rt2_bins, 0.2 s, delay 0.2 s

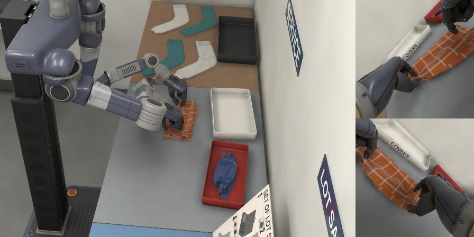R 434 69 832, 4 0 -100, 100 5 4, 26, tips 15 18 125, 15 76 126, 6 43 75, -10 41 66, -22 39 60. L 452 255 820, 16 -3 -99, -95 26 -16, 0, tips 16 -40 123, 16 -56 124, 7 -45 63, -10 -43 56, -22 -42 51. Base. Camera 508 -1518 2175, -3 78 -63, 100 7 4

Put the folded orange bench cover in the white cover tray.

0 128 128 125 128 128 128 185 128 128 128 128 128 128 128 128 128 128 128 128 128 128 128 128 128 128 128 128 128 255 128 128 128 128 128 128 128 128 128 128 128 128 128 128 128 128 128 128
